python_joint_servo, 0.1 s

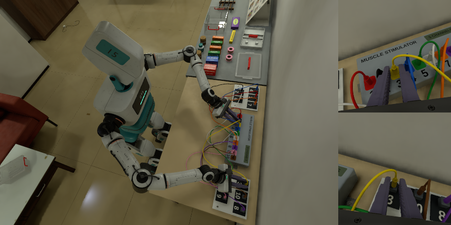R joints 87 39 -108 69 -120 27 46, 754 -272 54, 76 12 -64, 15 -99 -1, 20. L joints 86 29 -101 89 -141 47 68, 679 75 75, 74 -22 -64, -29 -96 0, 20. Torso joints 310. Base. Camera 594 -500 1129, -28 45 -85, 95 28 -17
right.servo_j([1.527, 0.689, -1.889, 1.208, -2.101, 0.473, 0.810])
right.gripper.move(0.020)
left.servo_j([1.500, 0.512, -1.768, 1.558, -2.456, 0.817, 1.191])
left.gripper.move(0.020)
torso.move(0.310)
base.move(0.000, 0.000, 0.000)

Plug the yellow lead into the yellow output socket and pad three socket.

right.servo_j([1.535, 0.721, -1.882, 1.265, -2.137, 0.496, 0.842])
right.gripper.move(0.026)
left.servo_j([1.508, 0.533, -1.763, 1.601, -2.459, 0.839, 1.200])
